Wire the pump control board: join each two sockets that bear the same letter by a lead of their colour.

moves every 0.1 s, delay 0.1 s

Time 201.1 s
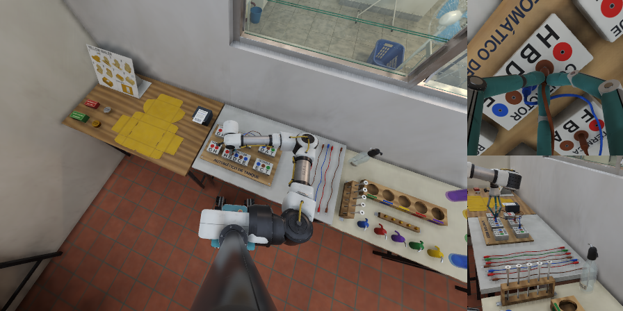C568 R494754360501600501512499599004t500493699i504506700m490504700e581674334

hold
R498502499
R497505499
R498508498
R499510498t500504499i502496499
R500511497t500505499i504495499
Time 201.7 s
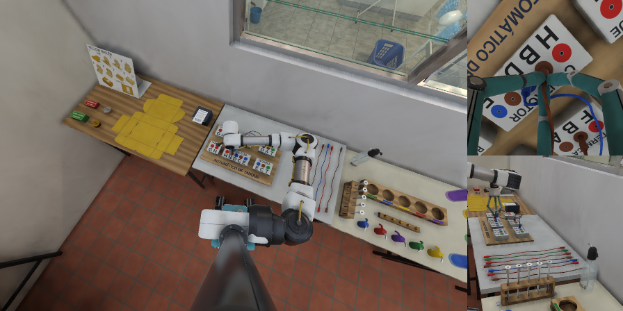C568 R493755360501600501512499599003t500493699i504506700m490504700e581675334

R500511498
R501513497t500505499i504495499
R501514498t500504500i500497500
R501514498t500503500i497499500m503496499
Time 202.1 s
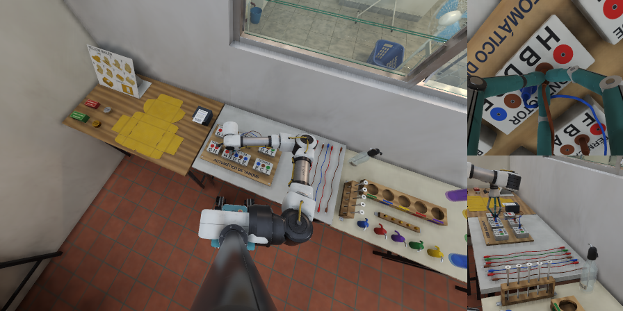C568 R493756360501600501512499599004t500494699i509502699m490504699e580676334

R501509499
R500505499i494503500
R500500500i493503500
R500499500t500502500i492502499
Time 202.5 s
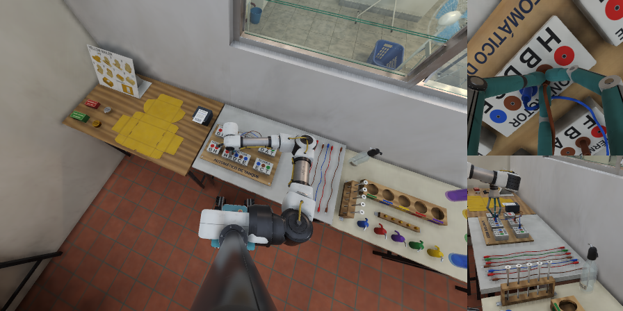C568 R493757360501600501512499599004t500494699i508502700m491505699e581677334

R500499500i492502498m502497499
hold
Rm503497499
hold
hold
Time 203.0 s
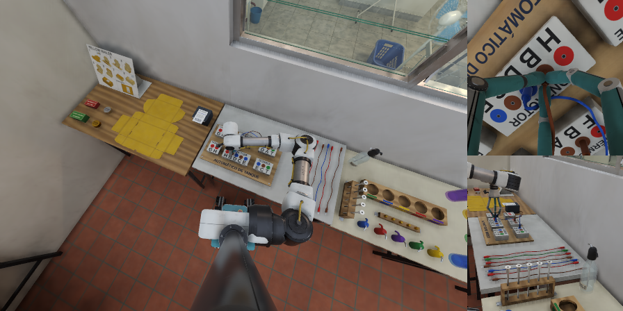C568 R493757360501600501512499599003t500494700i505504700m490505700e581676334

Rt500497499i503502499m496502500
Ri503501499
Ri503501499
Rt500497499i505502501m498501500
Ri506504502m500500501
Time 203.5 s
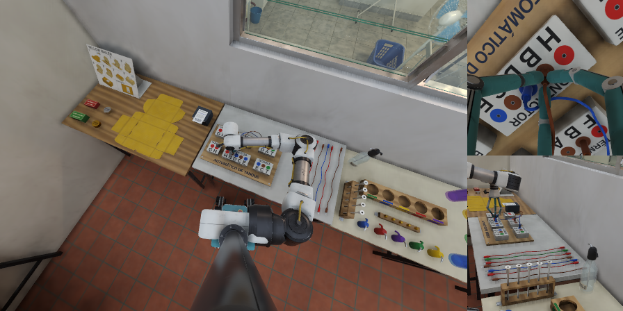C568 R494757360501600501512499599009t500491699i508505699m487507699e581677333

Rt500496500
Rt500494501i501501500m500501500
Rt500494501m499501500
Rt500494501
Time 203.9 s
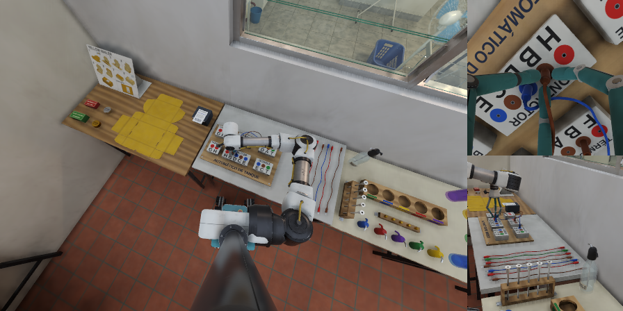C568 R494757360501600501512499599016t500486698i513508700m488506700e581677333

Rt500494501
Rt500494501i501500500
Rt500495500
Rt500495500
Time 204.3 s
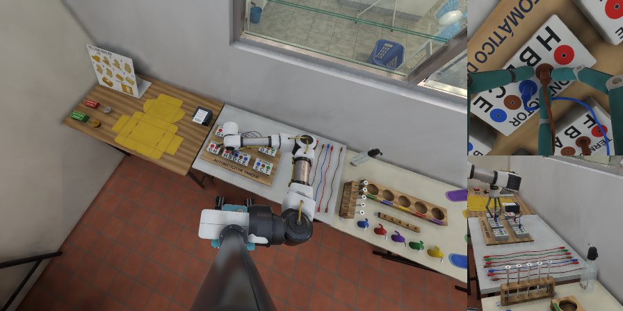C568 R494757360501600501512499599021t500478700i513508700m488507699e581677333

Rt500495500
R499493499t500494500
R499481499t500494500e501487503
R499465499t500494500
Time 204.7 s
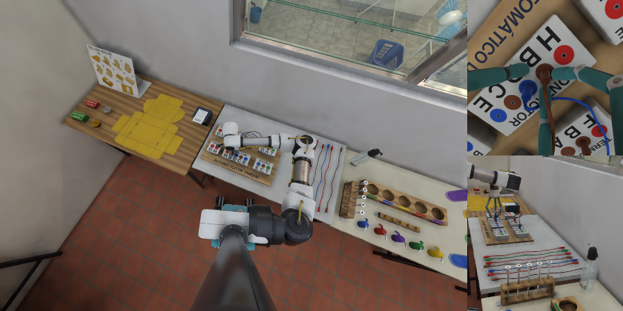C568 R493757359501600501512499599026t500471700i513508700m488507699e581676333

R499450499t500494500
R499440499t500494500m499501500
R498433499t500495500
R498429499
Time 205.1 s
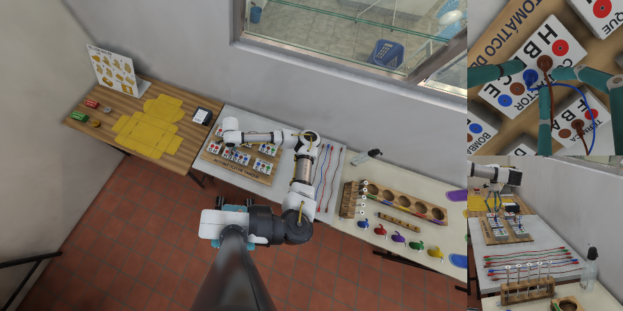C569 R493743360501600501512499599032t500463700i513508700m487507700e581668335

R498428499
R498430499e498460503
R499434498e497463502
R499447498e497470501
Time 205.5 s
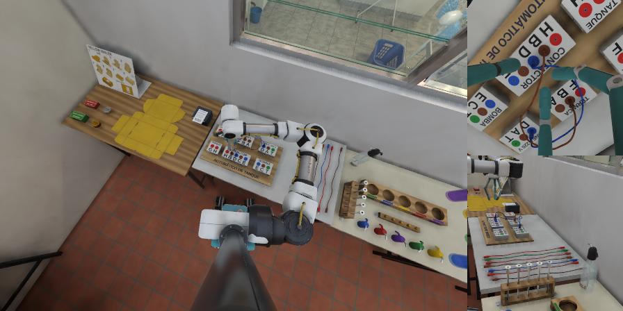C569 R493721360500600501512499599034t500460700i514508700m487508700e581656336

R499468499
R499485499
hold
hold
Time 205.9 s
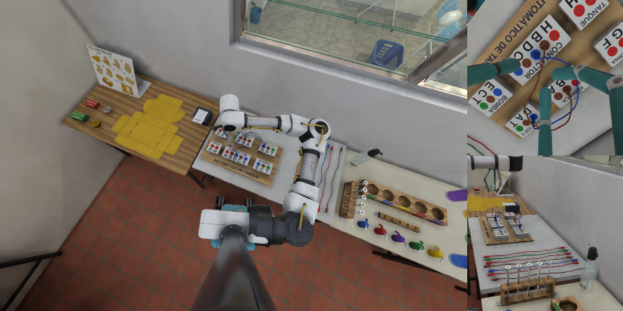C568 R493708360501600501512499599034t500460700i514508700m487508700e580649337

hold
B500501500
B501508500
B503521500
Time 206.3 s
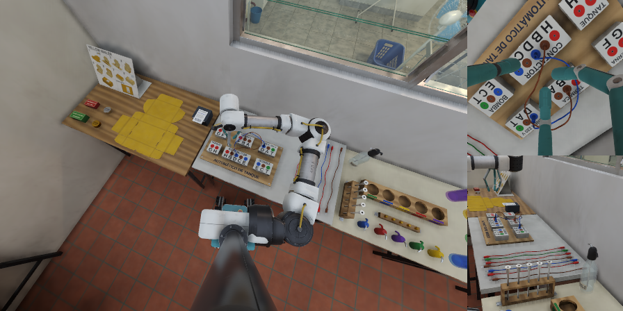C568 R493707359501600501512499599034t500460700i514508700m487508700e580648337

B504536500
B505548500
B507557500
B508559500
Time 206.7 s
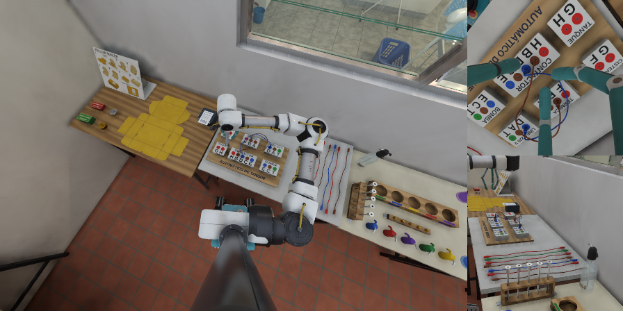C568 R489707360500600501512499599034t500460700i514508700m487508700e576648337

B507557500
B506550500
B505540500
B503527500
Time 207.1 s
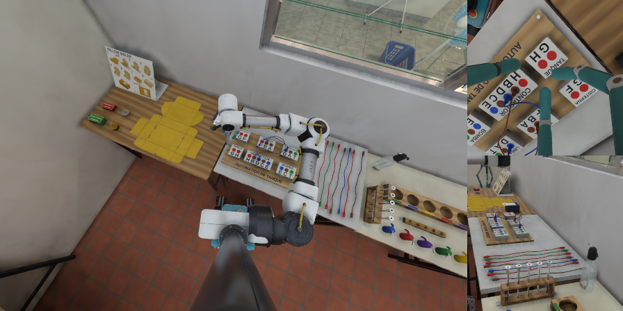C569 R494708359502600501512499599034t500460700i514508700m487508700e584648336

B501513500
hold
hold
hold
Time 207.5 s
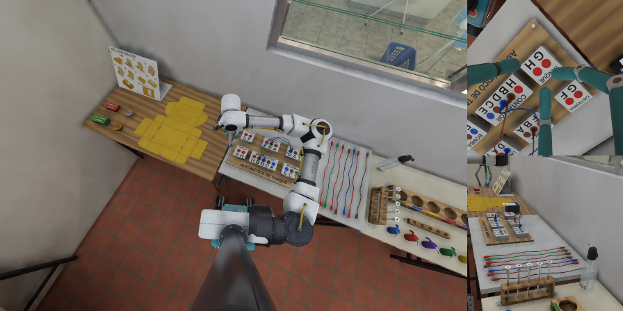C569 R496707359501600501512499599034t500460700i514508700m487508700e585649336

hold
hold
hold
hold
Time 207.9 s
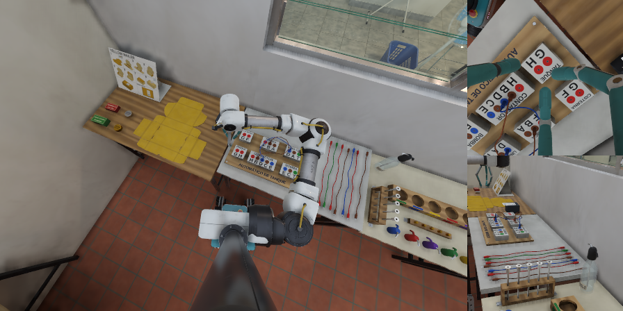C568 R493708359500600500512499599034t500460700i514508700m487508700e580648336

hold
hold
hold
R510500493 B500500500
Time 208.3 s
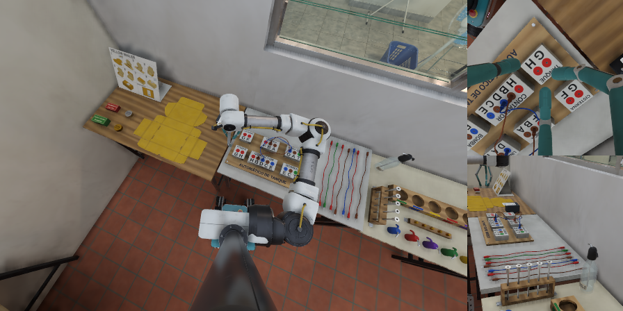C569 R493708359501600501512499599034t500460700i514508700m487508700e580648337

R523502486
R538504477500501500500
R550505472
R559507471499502500500
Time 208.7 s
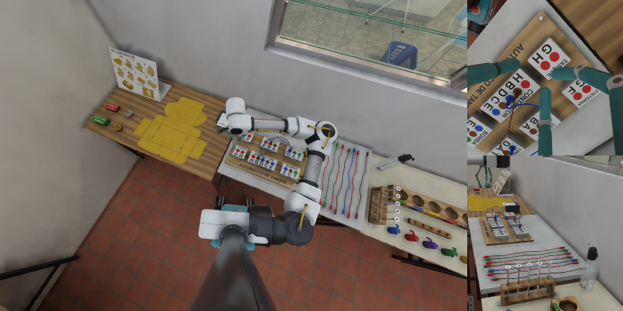C569 R502709355501600501513499599034t500460700i514508700m487508700e587649334

R565508475
R569508483499502500500
R570508490499502499500
R571508495499503499500
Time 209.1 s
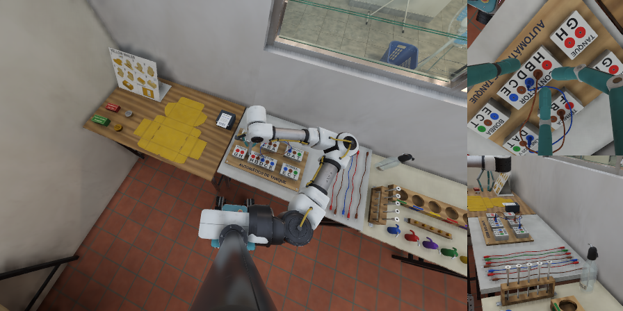C568 R523712348500600500515500599034t500460700i514508700m487508700e606652322

R571508495e551503445
R572507493499502499500
R572507489499502500500
R571506484
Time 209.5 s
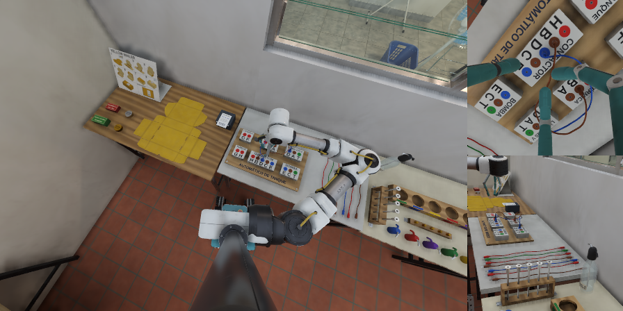C568 R546715347500600499517501599034t500460700i514508700m487508700e623654305

R570506480500502500500
R568505476
R567505472499502499500
R566504470
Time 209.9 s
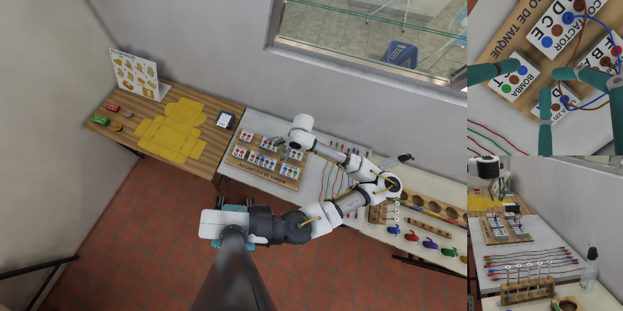C568 R570717341499600499519501598034t500460700i514508700m487508700e636655283

R565505467
R564505465500502499500
R563505463
R562504461
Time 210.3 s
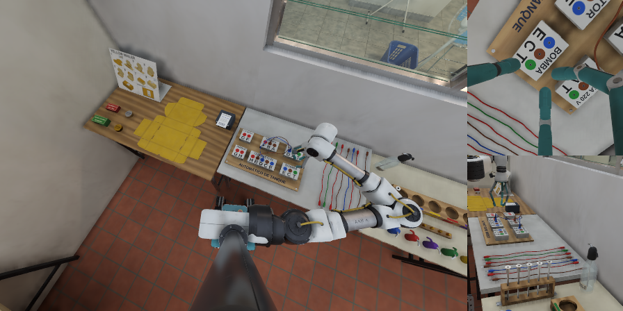C568 R591720331499600498521502598034t500460700i514508700m487508700e642653260

R561504460499501500500e499492427
R559505457499502500500
R557506455
R555507451499502499500
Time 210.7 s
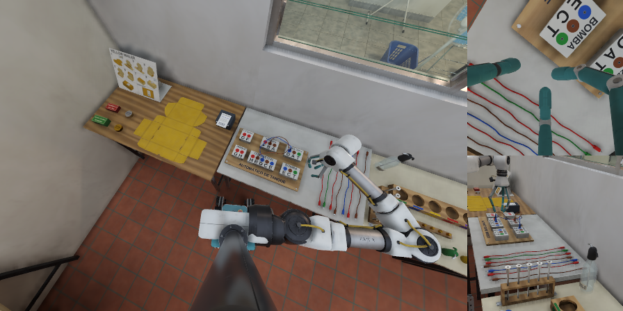C568 R612722318499600498522502597034t500460700i514508700m487508700e642650236

R552510449499502499500
R547515446e480493441
R542522446499502500500
R533531446
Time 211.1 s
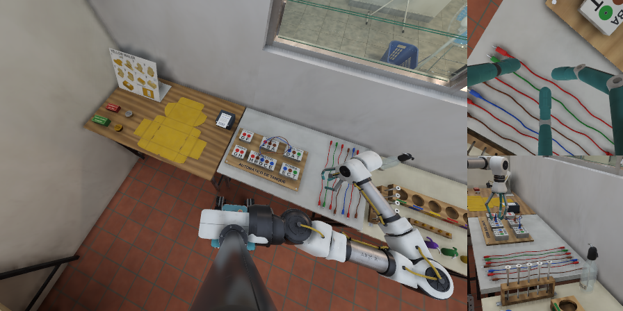C568 R629726302499600497524503597034t500460700i514508700m487508700e637647215

R525541449500502500500
R514551456500502499500e483493470
R505559464499502499500e491496485
R500563475e499502498
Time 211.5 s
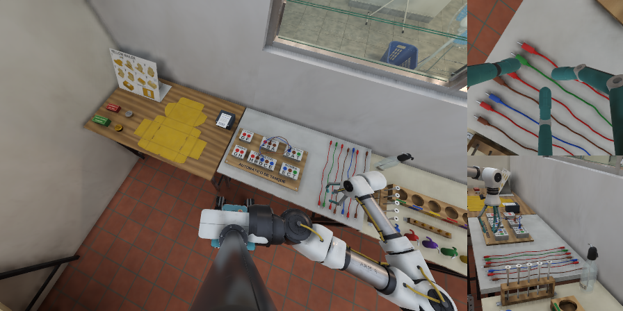C568 R638741287499600497527503596034t500460700i514508700m487508700e631645201

R499564485500501500500
R498557493500501500500
R498547497
R498529499
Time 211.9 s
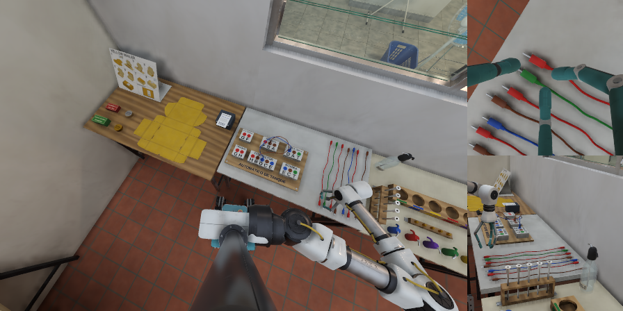C568 R638761281499600496528504596034t500460700i514508700m487508700e631645202

R498515500
R499504500
hold
hold
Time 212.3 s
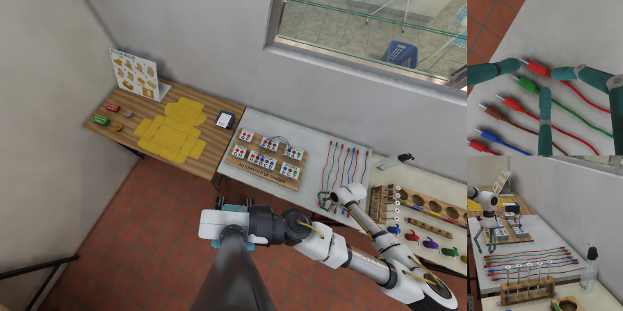C568 R637767281499600496528504596034t500460700i514508700m487508700e633645205

hold
hold
R498497501
R498497502
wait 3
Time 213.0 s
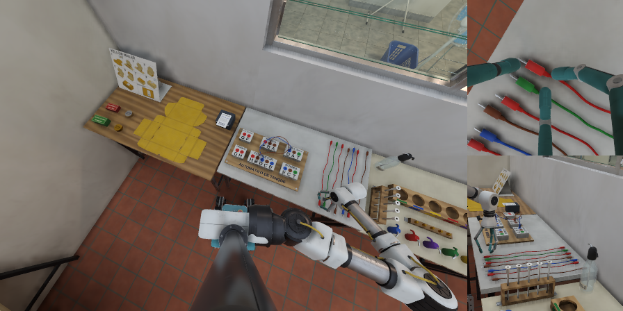C568 R637766282499600496528504596034t500460700i514508700m487508700e633645205

hold
R500504499
R501510499
R502515499500501500500
R501516499e505506510
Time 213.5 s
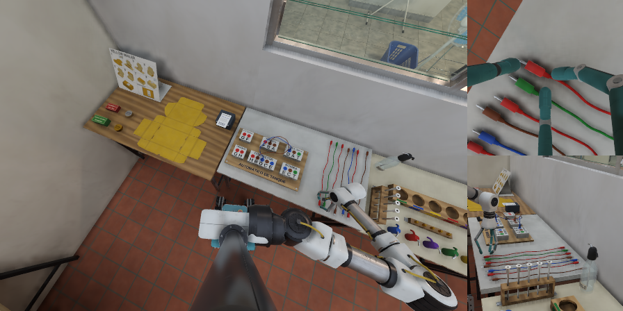C568 R638769282499600496528504596034t500460700i514508700m487508700e634645206

R500515499e504508507
R499511500e504505508
R499507500e503504506
hold
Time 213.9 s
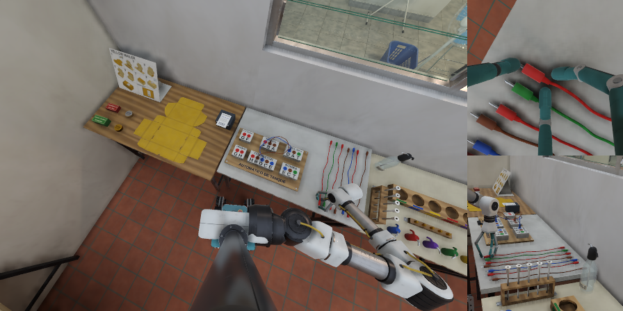C568 R638774282499600496529504596034t500460700i514508700m487508700e635648208

R499500500
hold
hold
hold
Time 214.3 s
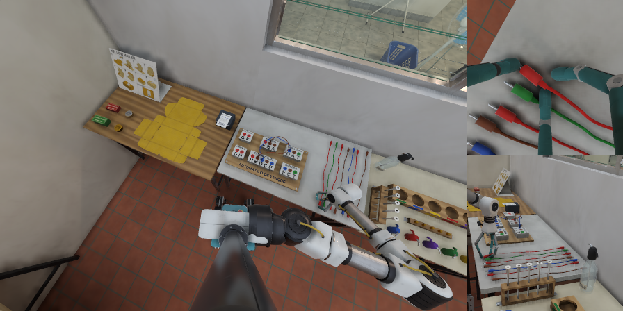C568 R638775281499600496529504596034t500460700i513507700m487508700e635648209

Ri497499501m503498501
hold
hold
Rm504498500
Rm504498500
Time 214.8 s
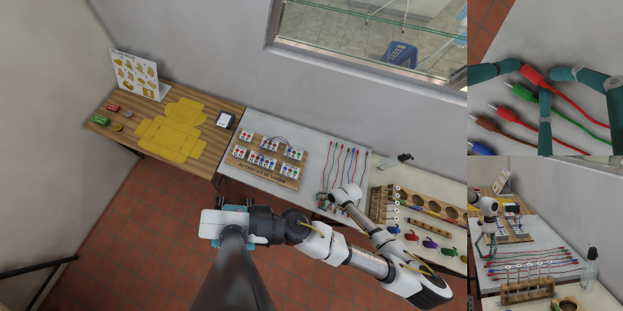C568 R638774282499600496529504596031t500460700i512507701m489506701e635648209

Rm504497500
Rm505497499
Rt500501499m506496498
Ri499500500m502499498
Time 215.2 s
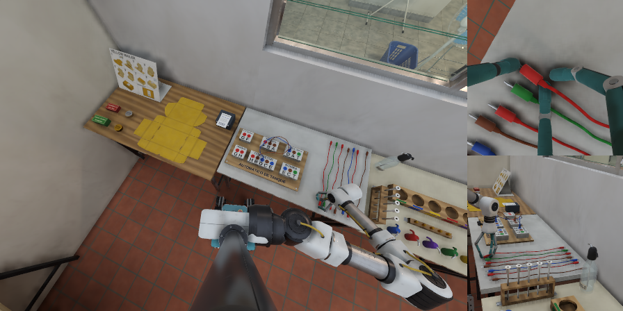C568 R638774282499600496529504596027t500460700i511506701m494503700e635648209

Rm499501500
Rm496502500
Rt500499501m498501501
hold
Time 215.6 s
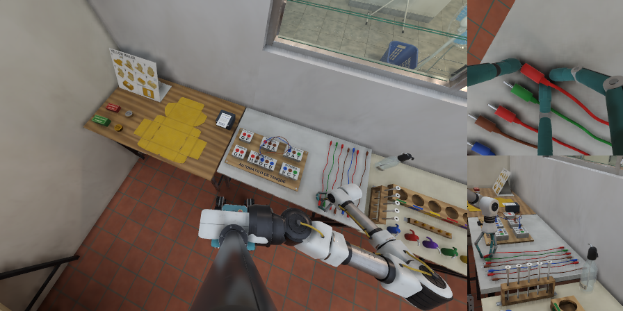C568 R638775282499600497529504596026t500461699i511506700m495503699e635648209

Rt500500501
Rt500500501
Rt500501501
hold
Rt500501500
R499498500t500500499
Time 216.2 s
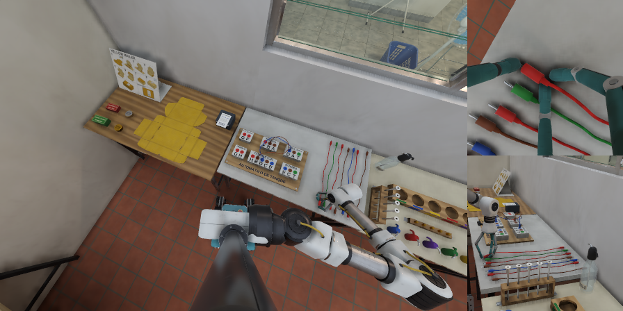C568 R638774282499600496529504596026t500460700i511507700m494503700e635648209

Rt500498499
Rt500498499
Rt500499499
hold
